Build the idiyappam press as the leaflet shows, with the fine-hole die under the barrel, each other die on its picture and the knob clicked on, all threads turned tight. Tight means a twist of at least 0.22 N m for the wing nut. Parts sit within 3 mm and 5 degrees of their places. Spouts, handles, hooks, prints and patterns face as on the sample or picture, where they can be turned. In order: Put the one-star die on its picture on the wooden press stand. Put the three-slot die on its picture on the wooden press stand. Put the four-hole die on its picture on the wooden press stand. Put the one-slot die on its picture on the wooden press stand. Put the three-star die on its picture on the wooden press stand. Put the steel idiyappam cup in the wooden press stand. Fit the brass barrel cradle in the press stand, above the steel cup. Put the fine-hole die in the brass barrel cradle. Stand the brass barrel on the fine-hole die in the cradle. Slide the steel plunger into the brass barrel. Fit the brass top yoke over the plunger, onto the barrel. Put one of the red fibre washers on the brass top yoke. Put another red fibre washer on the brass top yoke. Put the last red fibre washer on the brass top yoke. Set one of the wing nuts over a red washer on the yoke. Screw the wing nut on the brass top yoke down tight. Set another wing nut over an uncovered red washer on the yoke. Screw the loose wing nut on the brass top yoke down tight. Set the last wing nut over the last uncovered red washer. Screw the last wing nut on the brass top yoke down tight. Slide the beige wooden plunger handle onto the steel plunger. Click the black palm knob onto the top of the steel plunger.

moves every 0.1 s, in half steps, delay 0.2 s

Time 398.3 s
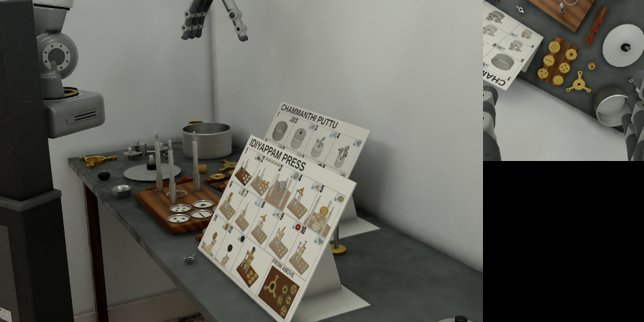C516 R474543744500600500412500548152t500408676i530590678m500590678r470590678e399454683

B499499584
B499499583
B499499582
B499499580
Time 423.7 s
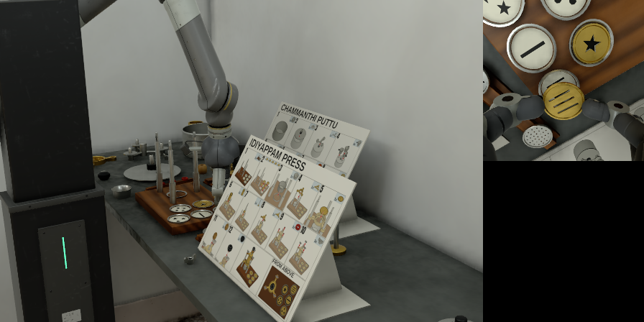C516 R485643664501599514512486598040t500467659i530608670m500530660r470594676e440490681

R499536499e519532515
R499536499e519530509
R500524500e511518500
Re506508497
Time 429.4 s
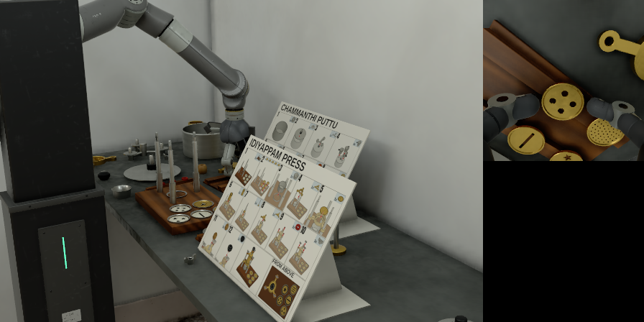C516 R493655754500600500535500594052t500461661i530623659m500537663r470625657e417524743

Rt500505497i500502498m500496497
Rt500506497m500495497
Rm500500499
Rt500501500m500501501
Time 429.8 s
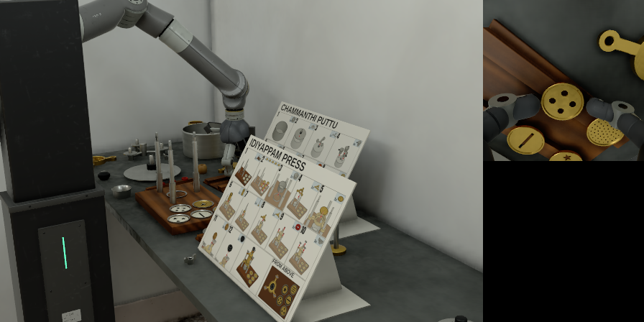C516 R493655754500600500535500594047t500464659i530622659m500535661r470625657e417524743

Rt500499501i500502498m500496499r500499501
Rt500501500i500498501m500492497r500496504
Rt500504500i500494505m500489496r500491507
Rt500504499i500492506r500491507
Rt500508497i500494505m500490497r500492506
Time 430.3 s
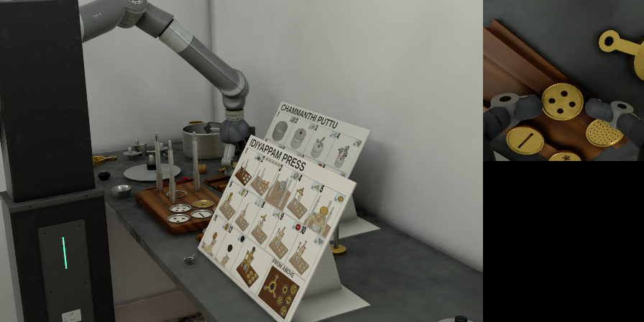C516 R493655754500600500535500594043t500465659i530619662m500531660r470622659e417524743

Ri500496503r500492506
Ri500498501r500492505
Rm500489496r500492505
Ri500498501r500492505
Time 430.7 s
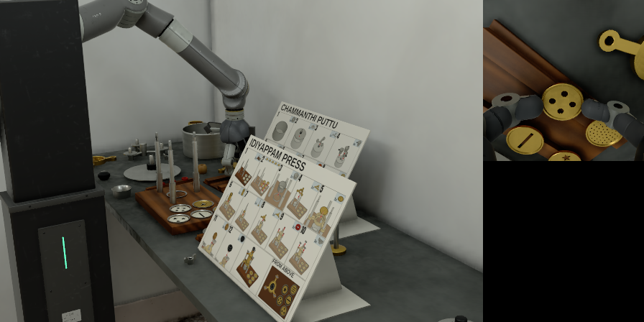C516 R493655754500600500535500594041t500466659i530611668m500530660r470612667e417524743

Ri500495503r500492505
Ri500494504r500493504
R499498499
R499486499
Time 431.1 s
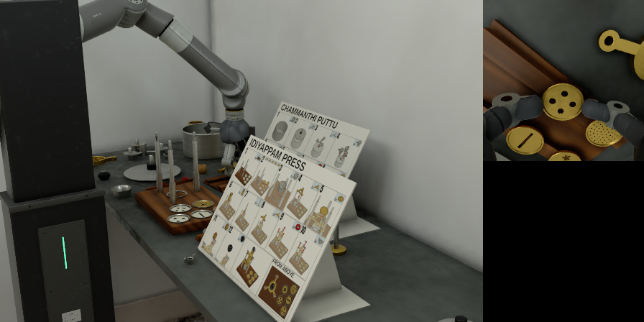C516 R493655754500600501535499594041t500466659i530609669m500530660r470602673e417523743

R499470499500502500500i500497502r500498501
R500442497500504500500
R497418494500508500500
R492396485500520500500e464434494
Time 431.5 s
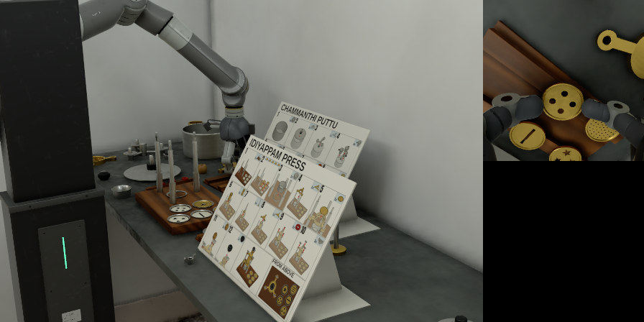C516 R493648754500600501536499593041t500466659i530605672m500530660r470598675e415518742

R489382474499530501500e457432493
R488376469499536501500
R484376464499542501500
R481382455499552501500
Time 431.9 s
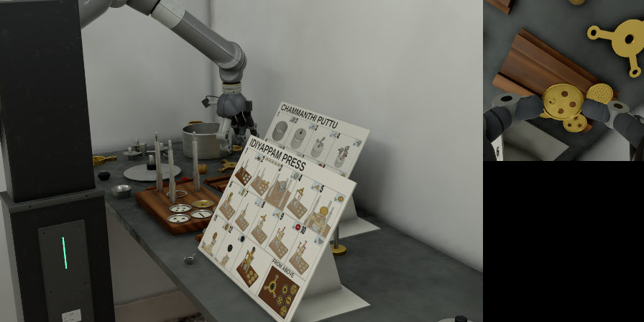C516 R491627750501600501551499586041t500466659i530605672m500530660r470598675e406502740

R480390448499562501500e451448488
R475410442499568501500e454462493
R472436439499574501500e460476499
R472462436497576503500e470490505
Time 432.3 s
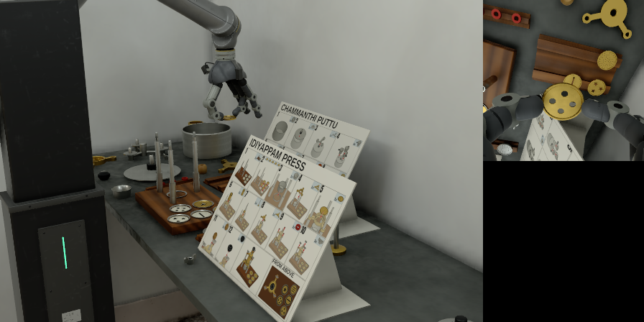C516 R486600738502600501585498552041t500466659i530605672m500530660r470598675e395490737

R475482436500576503500e478502512
R475496436499576501500
R473502434499576501500
R473504434499576501500
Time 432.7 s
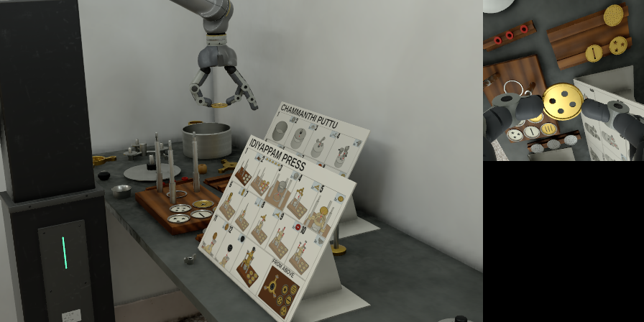C516 R481595725501600501600499504041t500466659i530605672m500530660r470598675e389489739

R473506435499576501500e491526522
R472506436500574500500e494530521
R471504437500574500500e497530521
R472504436499576501500e504532520
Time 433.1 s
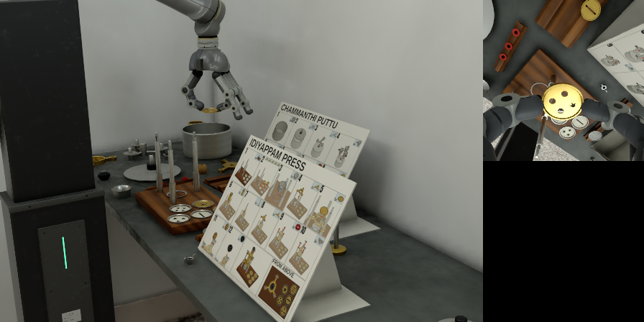C516 R475596711500600500585500448041t500466659i530605672m500530660r470598675e387494743

R473506434499576501500e512534517
R475506436500574500500e512534517
R474506437500574500500e516536515
R472510436499574501500e522540515
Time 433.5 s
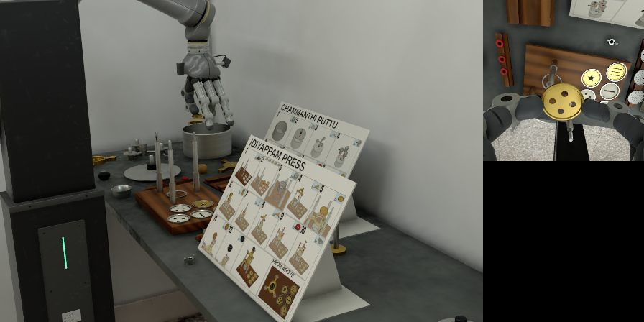C516 R468597695500600500535500406041t500466659i530605672m500530660r470598675e389501747

R472514436499574501500e529544513
R472520436500574500500e534548510
R474530437500574500500
R475546442500568500500
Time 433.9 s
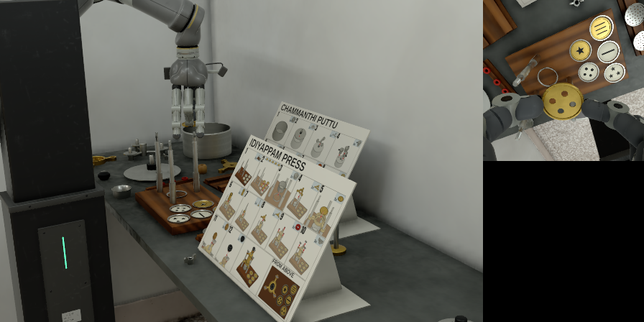C516 R462600681500600500478500402041t500466659i530605672m500530660r470598675e394510750

R478564450499558501500
R482586461499544501500
R488606472499532499500e537594504
R491614483499520499500e527602503
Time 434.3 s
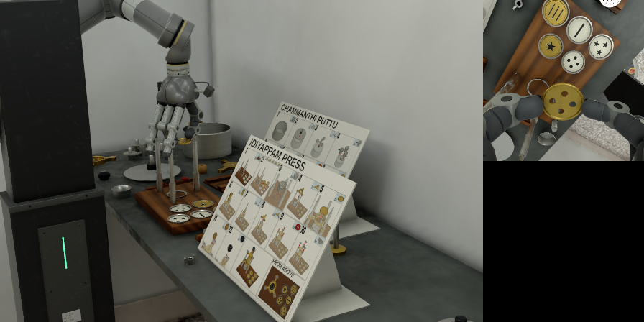C516 R458611671499600500440500420041t500466659i530605672m500530660r470598675e405525751

R494610492499510499500e517594502
R497586497e507572501
R499558499
R500528500
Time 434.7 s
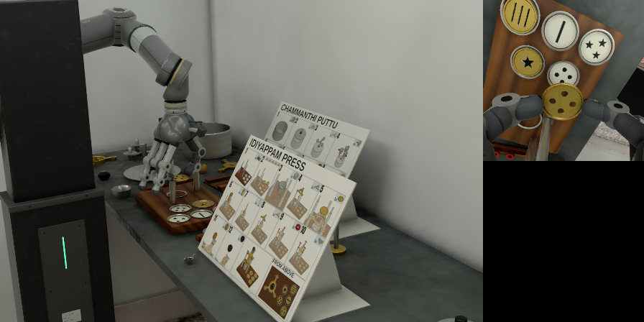C516 R456635668499600500430499429041t500466659i530605672m500530660r470598675e409545751

hold
hold
hold
hold
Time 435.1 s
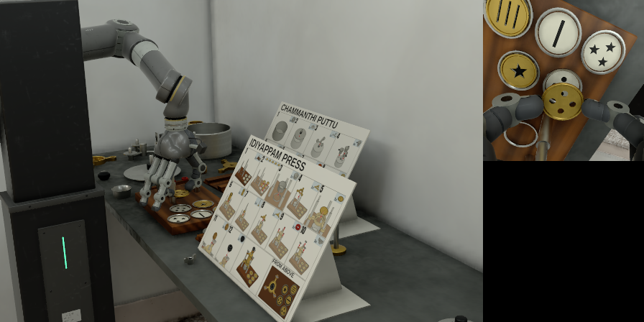C516 R456641668500600500430500428041t500466659i530605672m500530660r470598675e409548751

R499526501
R499550501
R499550501
R499536501
R499518499
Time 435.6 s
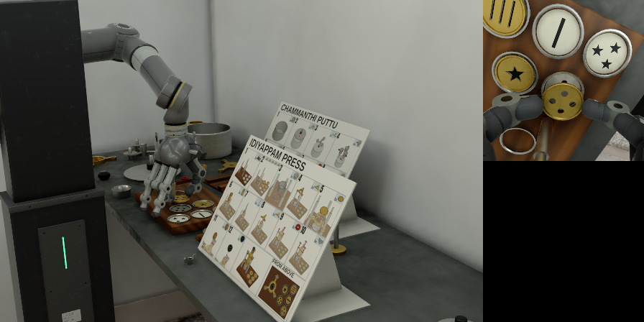C516 R456649668500600500430500428041t500466659i530605672m500530660r470598675e410553751

hold
hold
hold
Rt500504499m500494498
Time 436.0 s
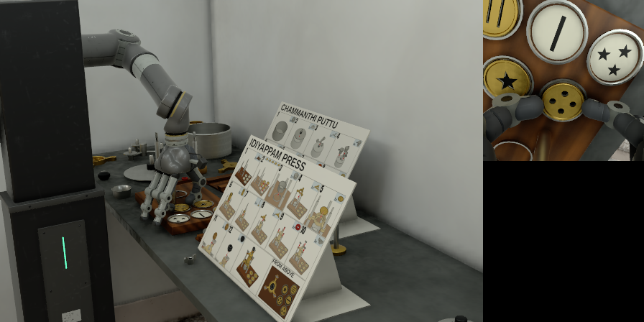C516 R456651668500600500430500428041t500466659i530605672m500530660r470598675e410555751

Rt500500499m500499500
Rt500498500m500502500
Rt500497500m500503500
Rt500496500i500501499m500504500r500502499
Rt500497500i500502498r500503498
hold
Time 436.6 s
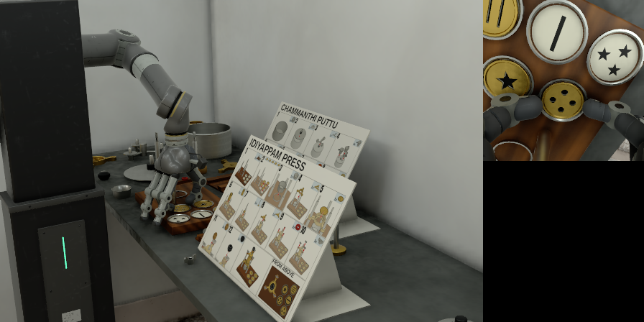C516 R456651668500600500430500428045t500464658i530604672m500532660r470598675e410555751

Ri500502499r500502499
Rm500501500
hold
Rm500501500
R500490500t500498502i500508495m500503503r500510494
R500470500t500499502i500511492r500515490
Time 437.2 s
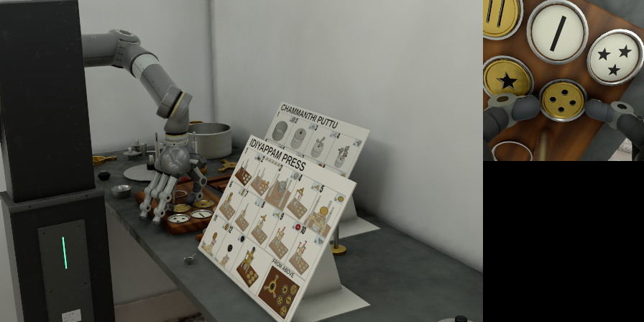C516 R456651668500600500430500428048t500462658i530607671m500534660r470601674e410555751

R500444500i500514489r500518487e499460501
R500418500t500500501m500500501r500514489
R505400507501502501500t500500501i500507494r500509493
R512390519501506501500i500504496r500505496e480420504
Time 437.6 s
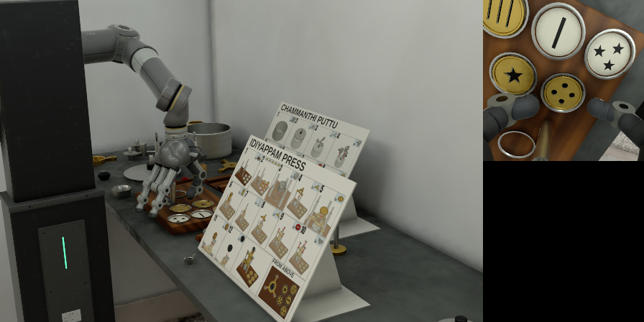C516 R456642668500600500430500428053t500461660i530618662m500537663r470617663e409546752

R521386530500512500500i500503497r500503498e468432508
R529388543500516500500e463438507
R537394554500520503500r500501499e465446506
R543402562500524503500e468462505
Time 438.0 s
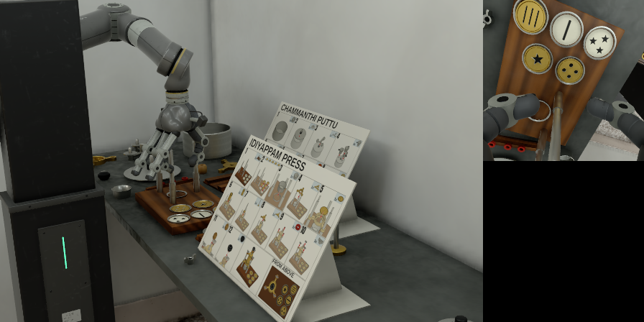C516 R460615674501600500425501434052t500461661i530624657m500537663r470625657e402530753

R552416576500530500500
R560438588500534500500r500503497
R566462597501538501500
R570486603503540500500
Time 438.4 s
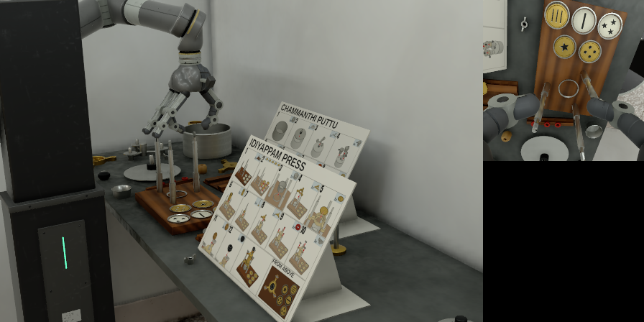C516 R471596690500600499412500453052t500461661i530624657m500537663r470622660e396526755

R572506605501540499500
R571518606501540499500e520568502
R572524605503540500500e528570496
R572526605503540500500
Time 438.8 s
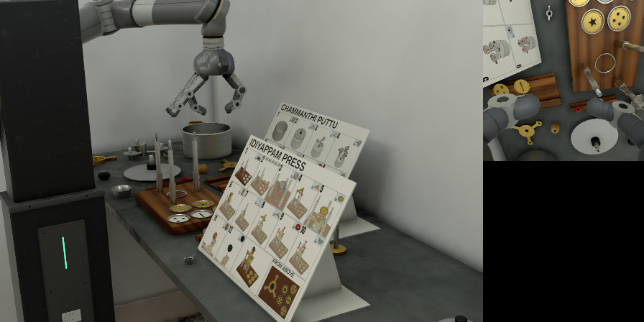C516 R484595710500600499402500478052t500461661i530624657m500537663r470623659e398537756

R564526595503536497500
R553528581503530497500
R538540559503522497500
R522558532501512499500
